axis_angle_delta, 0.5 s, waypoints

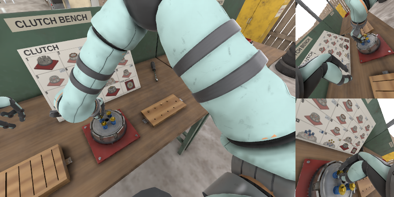R 473 -39 128, 0 0 -100, 83 -56 0, 7, tips 11 28 105, 21 46 105, 5 50 107. L 478 177 221, 0 -1 -100, -61 79 -1, 5, tips 13 -27 105, 13 -52 106, 6 -37 62. Base. Head -29 41. Camera 118 -39 549, 60 -37 -71, -48 -87 5

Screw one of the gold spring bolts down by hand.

right position: -0.1 0.1 -0.1; rotation: 0.01 0.07 -1.00 2.4; gripper: 2.1; thumb: 0.0 -0.5 0.0; index: 0.0 1.0 0.0; middle: 0.0 0.7 -0.1
left position: 0.0 -0.1 0.0; gripper: 0.6; thumb: 0.0 0.0 0.0; index: 0.0 0.0 0.0; middle: 0.0 0.0 0.0
base: 0.0 0.0 0.0
